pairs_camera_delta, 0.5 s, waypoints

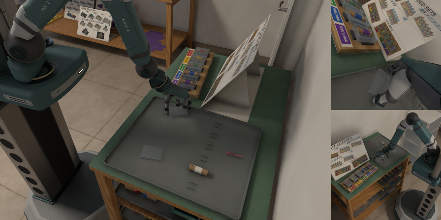R 50 2 995, 1 79 61, 99 -8 8, 46, tips 15 4 124, 16 87 125, 6 44 63. Base. Camera 694, 0 -73 -68

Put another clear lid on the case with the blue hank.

position x=-1 y=+4 z=-1 rotation rx=+12.3 ry=+13.7 rz=+11.7 grip=-15 thumb thumb_x=+2 thumb_y=+8 thumb_z=+0 index index_x=+0 index_y=-8 index_z=+1 middle middle_x=+0 middle_y=+0 middle_z=+0 | base forward=+0 left=+0 turn_left=+0.0
